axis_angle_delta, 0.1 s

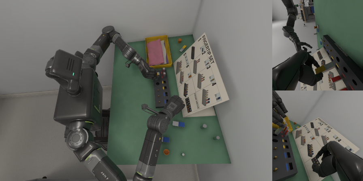R 535 -69 131, 32 30 -90, 66 61 44, 9, tips 15 30 124, 15 64 125, 6 44 74, -10 40 66, -21 39 59. L 466 141 122, 85 -7 -52, 7 100 -2, 6, tips 16 -32 124, 16 -62 125, 7 -45 62, -10 -43 56, -22 -41 51. Base. Camera 394 -324 846, -9 46 -89, 99 -9 -14

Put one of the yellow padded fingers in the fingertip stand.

right position: 0.0 0.0 0.0; gripper: 0.9; thumb: 0.0 0.1 0.0; index: 0.0 0.0 0.0; middle: 0.0 0.0 0.0; ring: 0.0 0.0 -0.1; little: 0.0 0.0 0.0
left position: 1.8 -0.9 -0.4; rotation: -0.14 -0.99 0.00 6.2; gripper: 0.0; thumb: 0.1 -1.2 -0.4; index: 0.2 1.1 -0.3; middle: 0.0 0.0 0.0; ring: 0.0 0.0 0.0; little: 0.0 0.0 0.0
base: 0.0 0.0 0.0
